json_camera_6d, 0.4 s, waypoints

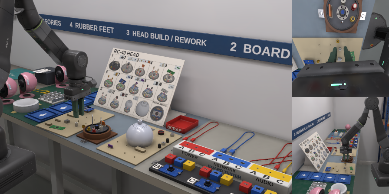R -274 68 1414, -1 95 32, -50 27 -82, 22. Base. Camera 596, 1 -95 -33
{"arm": {"position": [-0.274, 0.068, 1.414], "rotation": [0.865, 0.166, -0.474, -0.502, 0.270, -0.822], "gripper": 0.022}, "base": [0.000, 0.000, 0.000]}

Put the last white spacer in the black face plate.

{"arm": {"position": [-0.290, 0.090, 1.434], "rotation": [0.865, 0.171, -0.472, -0.502, 0.272, -0.821], "gripper": 0.022}, "base": [0.000, 0.000, 0.000]}
